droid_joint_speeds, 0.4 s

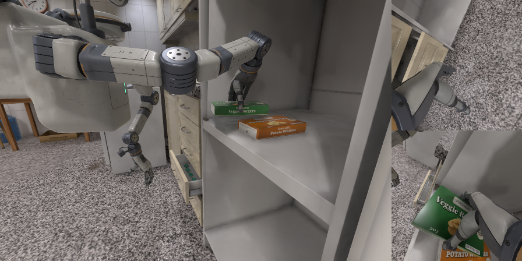R joints 80 5 -57 51 93 -86 -51, 502 58 835, -6 1 -100, -7 100 1, 96, tips 15 -20 118, 21 115 118, 4 113 122, -12 115 116, -28 106 101. L joints 13 55 -114 107 -24 -56 108, 37 200 437, -40 8 -91, -90 14 41, 96, tips 15 12 123, 21 -106 124, 4 -106 125, -13 -107 122, -28 -104 102. Torso joints 400. Camera 378 -612 959, -4 95 -31, 100 3 -3

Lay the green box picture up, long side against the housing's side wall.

[0.18, -0.47, -0.37, -0.67, 0.39, -0.03, -0.65, 0.00, 0.000, -0.003, 0.000, 0.000, 0.000, 0.000, 0.000, 0.000, 0.000, 0.000, -0.002, 0.002, 0.000, 0.000, 0.000, 0.00, 0.00, 0.00, 0.01, 0.00, 0.00, 0.00, 0.00, 0.000, 0.000, 0.000, 0.000, 0.000, 0.000, 0.000, 0.000, 0.000, 0.000, 0.000, 0.000, 0.000, 0.000, 0.000, -0.002]
